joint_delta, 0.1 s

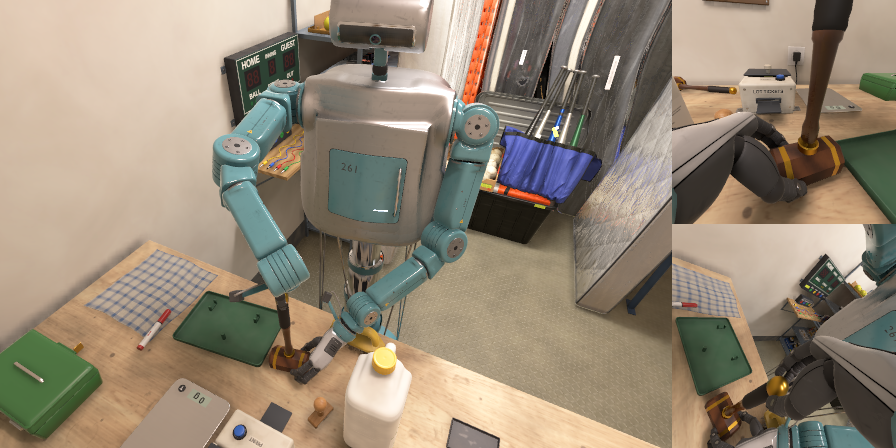R joints 90 4 -105 53 114 -112 -155, 442 -109 1188, 0 0 -100, -91 -41 1, 28, tips 15 26 124, 24 69 125, 7 68 125. L joints 19 1 -48 62 9 -20 63, 442 -83 933, 2 -67 -74, -100 -3 0, 49, tips 15 -13 124, 21 -77 125, 5 -78 125. Torso joints 550. Base. Camera 910 142 1829, -74 -20 -64, -27 96 1

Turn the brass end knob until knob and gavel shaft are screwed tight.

R500500500500500500500482t502516496i499493499m499492497 L499498501496498501500485t503464491i500524494m499514497 B500500500
